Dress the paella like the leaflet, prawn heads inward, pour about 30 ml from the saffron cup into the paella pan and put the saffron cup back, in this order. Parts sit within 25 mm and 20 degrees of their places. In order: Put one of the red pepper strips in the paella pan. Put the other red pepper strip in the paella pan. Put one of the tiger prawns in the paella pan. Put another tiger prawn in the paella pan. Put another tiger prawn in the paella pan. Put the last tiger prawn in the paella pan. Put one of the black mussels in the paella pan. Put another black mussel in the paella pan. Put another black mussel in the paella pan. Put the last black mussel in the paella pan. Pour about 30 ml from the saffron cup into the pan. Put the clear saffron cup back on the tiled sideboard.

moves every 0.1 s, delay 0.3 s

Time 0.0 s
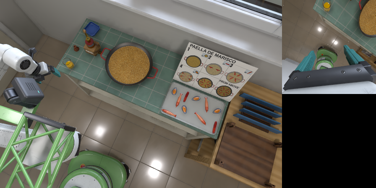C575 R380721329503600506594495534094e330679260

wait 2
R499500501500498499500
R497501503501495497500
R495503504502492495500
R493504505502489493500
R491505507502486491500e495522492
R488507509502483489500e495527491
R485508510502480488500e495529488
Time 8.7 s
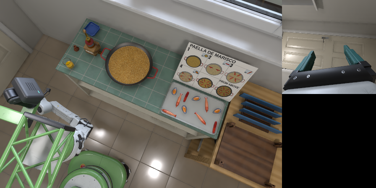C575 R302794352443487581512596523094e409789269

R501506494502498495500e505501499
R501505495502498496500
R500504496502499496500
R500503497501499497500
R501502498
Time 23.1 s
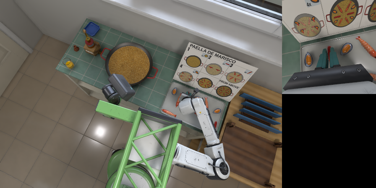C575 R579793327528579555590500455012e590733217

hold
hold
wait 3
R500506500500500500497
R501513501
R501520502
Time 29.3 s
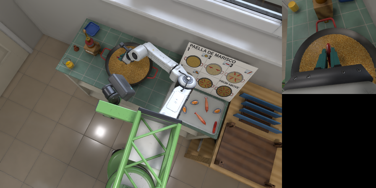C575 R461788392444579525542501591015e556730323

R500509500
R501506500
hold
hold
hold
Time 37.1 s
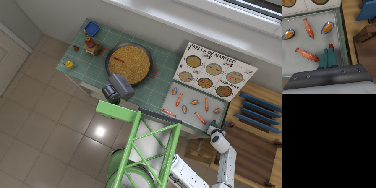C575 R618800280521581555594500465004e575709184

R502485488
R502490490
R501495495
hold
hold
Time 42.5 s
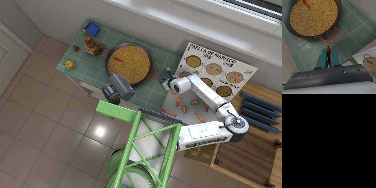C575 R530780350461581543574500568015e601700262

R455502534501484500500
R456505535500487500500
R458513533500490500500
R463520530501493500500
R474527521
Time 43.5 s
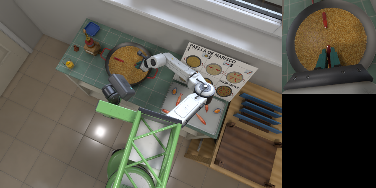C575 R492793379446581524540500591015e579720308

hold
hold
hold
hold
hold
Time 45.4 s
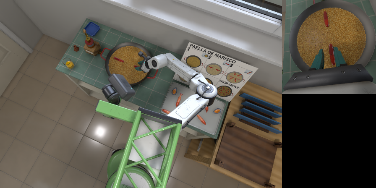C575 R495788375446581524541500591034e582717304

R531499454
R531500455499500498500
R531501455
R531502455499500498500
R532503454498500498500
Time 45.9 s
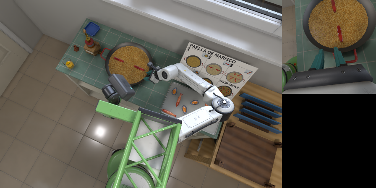C575 R510784353449583523541500591034e595710283

R531503455
R531504455498501499500
R531505455499501498500
R531506455499500498500
R531507456499500498500
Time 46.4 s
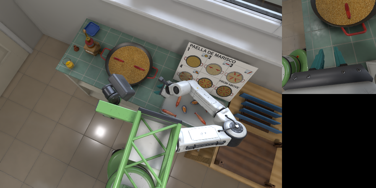C575 R526784332451584523542500591034e602706254

R530508457
R527507460499500499500
R521506470
R514504480
R508502489
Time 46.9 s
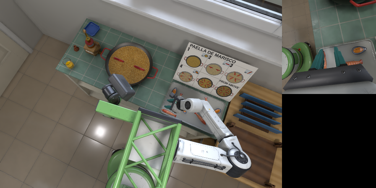C575 R544788307454586522543500590034e599703224

R504501494
hold
hold
hold
R497502502
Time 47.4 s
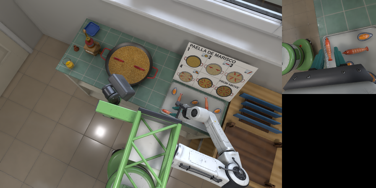C575 R551790297455587521543500590034e594703212

R493505503
R486511505
R483515506
R485517506
R490515503
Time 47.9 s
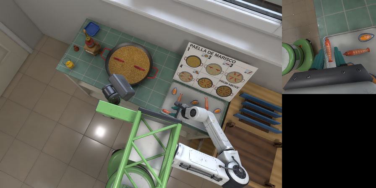C575 R549792297455587521543500591034e595704213

R495511502
R498507501
R501504502
R502502504
R502502506
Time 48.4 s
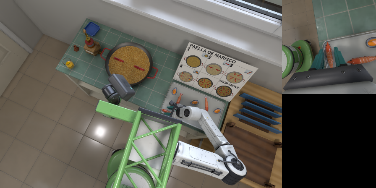C575 R543799300455587521543500590034e597709219

R502503506500500500480
R502504503
R501505501
R500504500
hold
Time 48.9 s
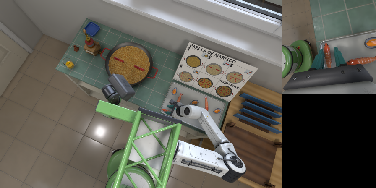C575 R544801302455587521542500591034e597711221

hold
R500500500500500500491
hold
R500500500500500500495
hold
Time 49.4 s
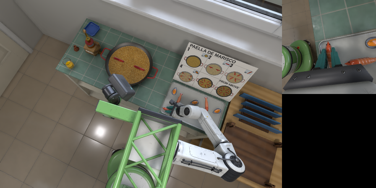C575 R544802302455587521543500591017e597712221

R500499500
R500496500
R500491500
R500482500
R500475500
R500474500
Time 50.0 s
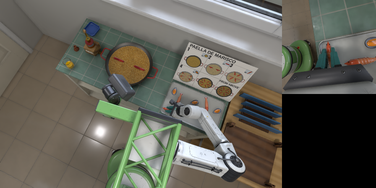C575 R544801302455587521543500591016e597712221

R499479500
R500487500
hold
R500499500
hold
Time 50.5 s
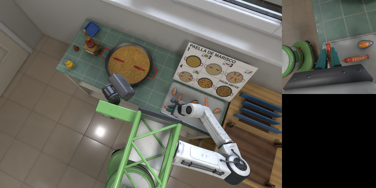C575 R544790302455587521543500590016e598704220

hold
R495498505
R488496512500501500500
R478494522500504500500
R470492529500508500500
R466491534500513500500
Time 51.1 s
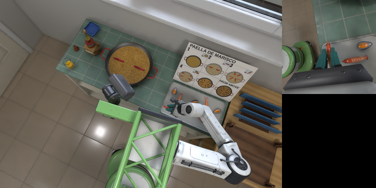C575 R543789303455586521543500590016e598703221

R466492535500517500500e507499553
R465493536500519500500e503513552
R465494536500520500500
R466496536500520500500
R466497536500520500500
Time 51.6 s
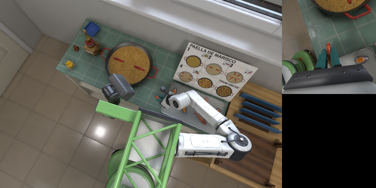C575 R527785319460587530560500580016e602702243

R466499536500521499500
R466499536500521499500
R466500535500520500500
R466502535500520500500
R467503535500520500500
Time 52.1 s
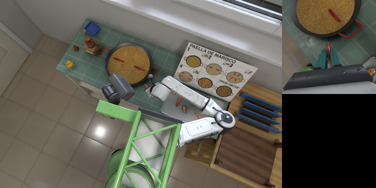C575 R510784336471587541582500557016e597719271

R466504535500520499500
R465508536500518499500
R464512535500514500500
R472518527500508500500
R482523517
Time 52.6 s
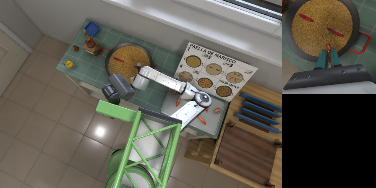C575 R490785357489587548598500521016e578736300

R491522509501501500500
R497517503500500500521
R500510500500500500500
R501506499
R500503499
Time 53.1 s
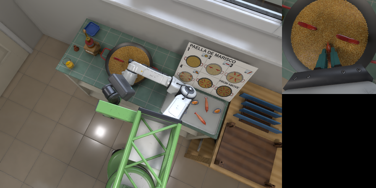C575 R479795367495587550599500510016e562744312

hold
hold
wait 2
R501492500
R503482499
R513473494
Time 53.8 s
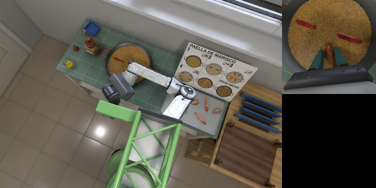C575 R479798367495587549599500511037e561745311

R524470488
R538476481501501500500
R547485477
R552493475501501500500
R552497475501501500500
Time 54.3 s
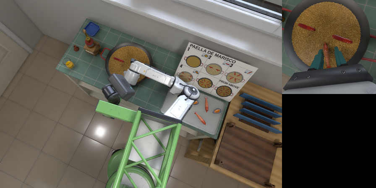C575 R485788364495587550599500511037e567740310

R552498475501502500500e536486444
R552499475502502500500e533483440
R552500475502502500500
R552500475502502500500
R552500475
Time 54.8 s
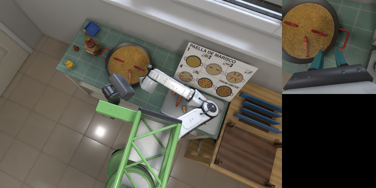C575 R511784352496585552600500508037e588735285

R552501475501502500500
R552501475502502500500
R552501475502502500500e501471439
R553501475502502500500e498466444
R553502475502502500500
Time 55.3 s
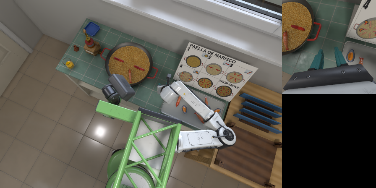C575 R538784340497584555600500505037e599724250

R552503475502502500500
R552503475
R552503475502501501500
R551503475502502501500
R550504475502502500500
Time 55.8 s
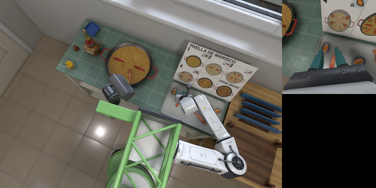C575 R563785328499582558600500502037e598709221

R551505476502502499500
R552506476e482527465
R549506477
R538505481501500500500
R528504487501500500500
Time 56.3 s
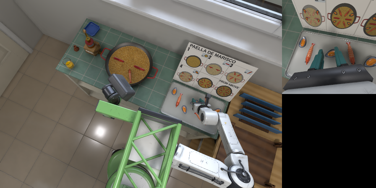C575 R593787314501580560600500498037e594694210

R516503492
R508501496
hold
R501500499
hold
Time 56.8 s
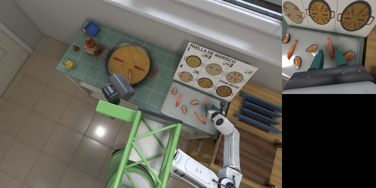C575 R611789305501579561600501498037e586710198

R500500500
hold
R500501502
R500504505
R499510510500501500500
R499517515500502500500
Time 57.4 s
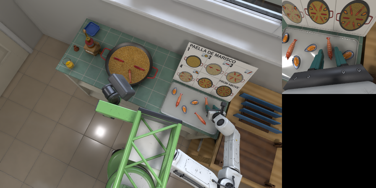C575 R612790305501579561600500498037e586710197

R499520516
R500520512500501499500
R500517506500501499477
R500511503
R499507501
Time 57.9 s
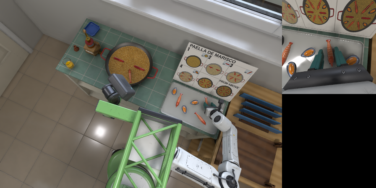C575 R612796311502579561600500496037e589713203

hold
hold
hold
hold
hold
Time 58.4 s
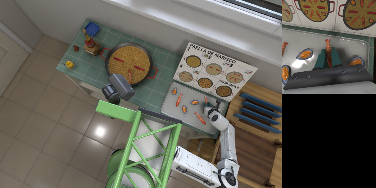C575 R611802313503579561600500495020e590717206

R500499499500500500494
hold
R500498500
R500494500
R500487500
R500479500
R500475500
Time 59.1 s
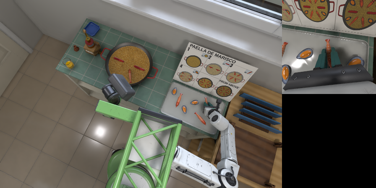C575 R611801312503579561600500495017e590716206

R500475500
R500481500
hold
hold
hold
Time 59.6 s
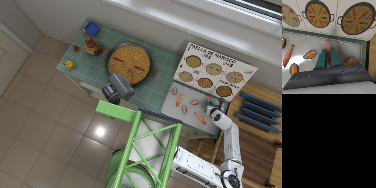C575 R612791312504579561600499495017e590709205

R494498505
R486496510
R475494518
R467493523
R460493529500499501500e517468541
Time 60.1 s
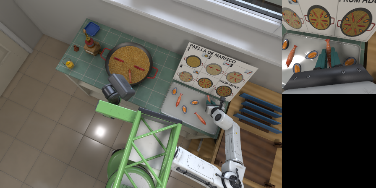C575 R611789313503579561600500495017e591706205

R455494531500498501500e512494531
R454494532e509516524
R456494532500499500500
R456495532
R456497532500498500500
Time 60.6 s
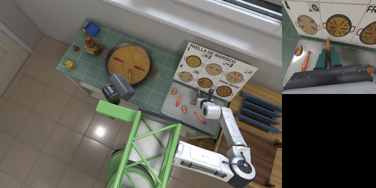C575 R593786326502579562600500497017e598695220

R455497532
R455497533500498500500e504525542
R455498532e502522547
R455499532500498500500
R454498532500498500500
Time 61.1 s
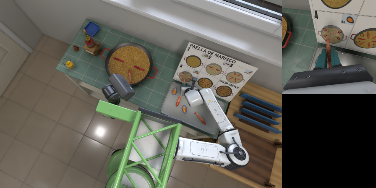C575 R569784342500579562600500500017e601709234

R455498532500498500500
R455499532500498499500
R455500532e486514555
R455500532500498500500e483508556
R455500532e480503556
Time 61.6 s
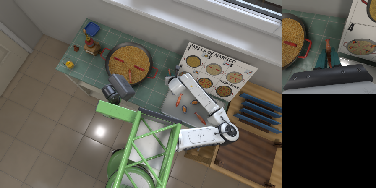C575 R546783359498579561600500503017e599721260

R455500532500498500500e477502554
R455500532501498500500e473505550
R455500532501498500500e470507547
R455500532500498500500e467506545
R454501532500498500500e465505542
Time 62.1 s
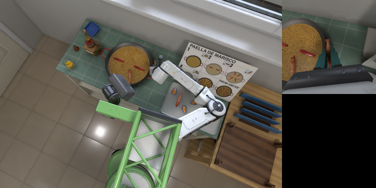C575 R522783376497579561600500506017e589725290

R455501532e463505539
R455502532501498500500e461503537
R456503532e460502534
R456506531e458502531
R459512529
